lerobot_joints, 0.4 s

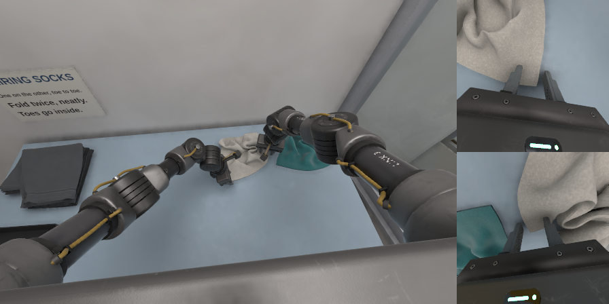R joints 61 9 -108 30 -43 -4 -44, 644 -239 819, 23 -2 -97, 32 95 6, 41. L joints 42 -5 -58 40 -47 -34 13, 527 -54 819, 9 -33 -94, -99 -13 -5, 41. Torso joints 939. Base. Head -6 56. Camera 121 -8 1623, 55 -6 -83, -10 -99 0
{"right_j1.pos": 61.0, "right_j2.pos": 8.8, "right_j3.pos": -108.3, "right_j4.pos": 30.3, "right_j5.pos": -42.7, "right_j6.pos": -4.1, "right_j7.pos": -43.6, "right_grip.pos": 37, "left_j1.pos": 41.7, "left_j2.pos": -5.2, "left_j3.pos": -57.6, "left_j4.pos": 39.7, "left_j5.pos": -47.4, "left_j6.pos": -34.5, "left_j7.pos": 13.0, "left_grip.pos": 37, "t1.pos": 939.4, "forward.pos": 0.0, "left.pos": 0.0, "turn_left.pos": 0.0, "pan.pos": -5.9, "tilt.pos": 56.1}

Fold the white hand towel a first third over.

{"right_j1.pos": 60.5, "right_j2.pos": 7.7, "right_j3.pos": -108.7, "right_j4.pos": 27.8, "right_j5.pos": -42.5, "right_j6.pos": -2.8, "right_j7.pos": -44.3, "right_grip.pos": 37, "left_j1.pos": 42.1, "left_j2.pos": -6.3, "left_j3.pos": -57.9, "left_j4.pos": 36.9, "left_j5.pos": -46.3, "left_j6.pos": -33.2, "left_j7.pos": 11.6, "left_grip.pos": 37, "t1.pos": 939.2, "forward.pos": 0.0, "left.pos": 0.0, "turn_left.pos": 0.0, "pan.pos": -6.0, "tilt.pos": 56.1}
